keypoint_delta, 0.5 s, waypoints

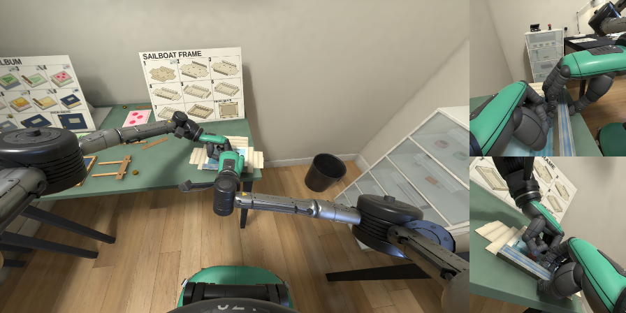R -26 462 329, 3 90 43, 7 -43 90, 19, tips 15 27 125, 21 61 125, 4 61 125, -12 61 121, -28 58 109. L -34 473 356, 33 81 -48, -94 24 -25, 0, tips 21 -44 80, 17 -49 125, 6 -44 74, -10 -40 66, -23 -39 59. Base. Head 1 41. Camera 489, 0 77 63, 100 0 0

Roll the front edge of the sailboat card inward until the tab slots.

R501501504501492516499505489t500505499i500501500m500499500r500500500l500500500 L500501497500499500500499500t500500500i500501499m500500500r500500500l500500500 E500500
